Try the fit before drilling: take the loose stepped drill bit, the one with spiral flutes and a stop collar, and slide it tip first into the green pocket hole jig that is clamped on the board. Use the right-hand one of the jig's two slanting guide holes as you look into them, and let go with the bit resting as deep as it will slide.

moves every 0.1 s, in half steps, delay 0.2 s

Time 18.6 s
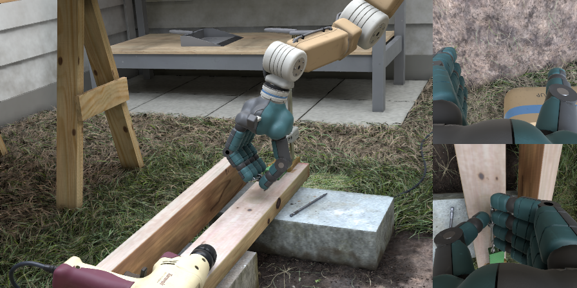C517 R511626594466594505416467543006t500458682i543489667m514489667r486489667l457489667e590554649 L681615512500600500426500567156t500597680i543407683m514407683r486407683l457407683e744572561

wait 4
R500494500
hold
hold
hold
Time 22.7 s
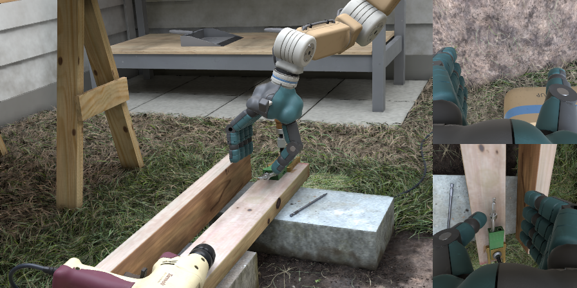C517 R518619603466594505415467542066t500452681i543544684m514544684r486544684l457544684e592554664 L681615512500600500426500567156t500597680i543407683m514407683r486407683l457407683e744572561

R503458488500500500500
R502468492
R502482494
hold
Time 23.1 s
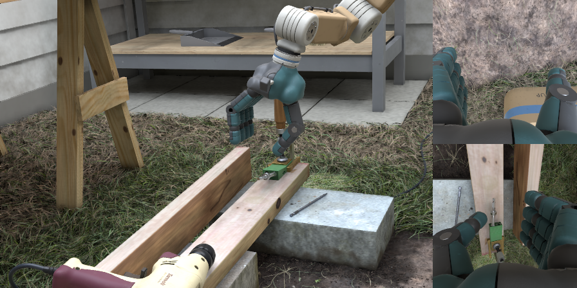C517 R519607599466594505415467542065t500453681i543544684m514544684r486544684l457544684e589552663 L681615512500600500426500567156t500597680i543407683m514407683r486407683l457407683e744572561

hold
hold
hold
hold
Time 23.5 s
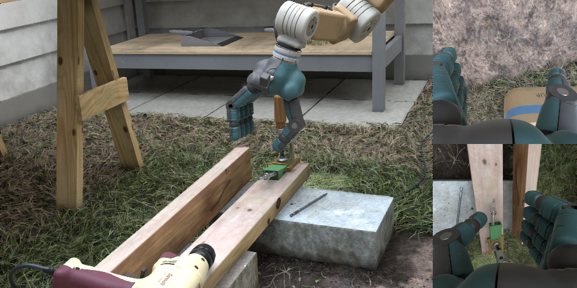C517 R519606599466594505415467542065t500453681i543544684m514544684r486544684l457544684e588552663 L681615512500600500426500567156t500597680i543407683m514407683r486407683l457407683e744572561

hold
hold
hold
hold
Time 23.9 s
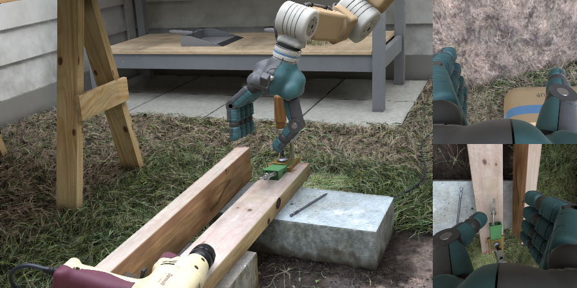C517 R519606599466594505415467542065t500453681i543544684m514544684r486544684l457544684e588552663 L681615512500600500426500567156t500597680i543407683m514407683r486407683l457407683e744572561

hold
hold
hold
hold
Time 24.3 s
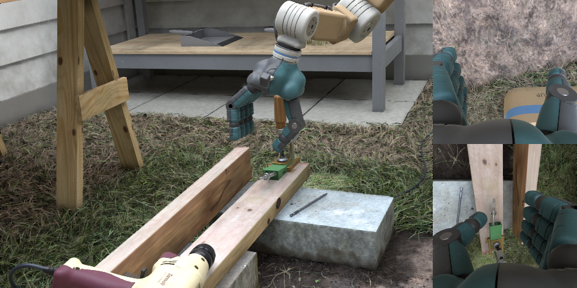C517 R519606599466594505415467542065t500453681i543544684m514544684r486544684l457544684e588552663 L681615512500600500426500567156t500597680i543407683m514407683r486407683l457407683e744572561

done
